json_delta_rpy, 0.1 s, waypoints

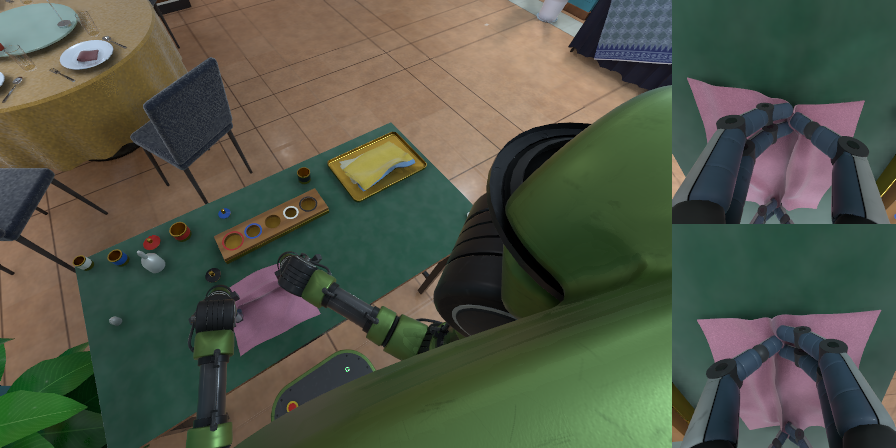R 404 -95 24, -2 -1 -100, -100 5 2, 0, tips 0 -10 143, 12 1 145, -12 0 145. L 417 100 22, -1 0 -100, 100 -5 -1, 0, tips 0 15 142, 12 0 141, -12 4 144. Base. Head -32 60. Camera 89 -35 902, 42 -27 -87, -53 -85 0

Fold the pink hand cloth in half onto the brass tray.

{"right": {"position": {"x": -0.5, "y": -1.9, "z": 31.9}, "thumb": {"thumb_x": 0.0, "thumb_y": 19.6, "thumb_z": -10.8}, "index": {"index_x": 0.0, "index_y": -16.3, "index_z": -9.1}, "middle": {"middle_x": 0.0, "middle_y": -15.4, "middle_z": -8.2}}, "left": {"position": {"x": 0.5, "y": 2.0, "z": 32.9}, "rotation": {"roll": -0.1, "pitch": 0.2, "yaw": 0.0}, "thumb": {"thumb_x": 0.0, "thumb_y": -15.9, "thumb_z": -7.2}, "index": {"index_x": 0.0, "index_y": 5.8, "index_z": -2.9}, "middle": {"middle_x": 0.0, "middle_y": 13.5, "middle_z": -7.4}}, "base": {"forward": 0.1, "left": 0.7, "turn_left": 0.0}, "head": {"pan": 0.1, "tilt": 0.0}}
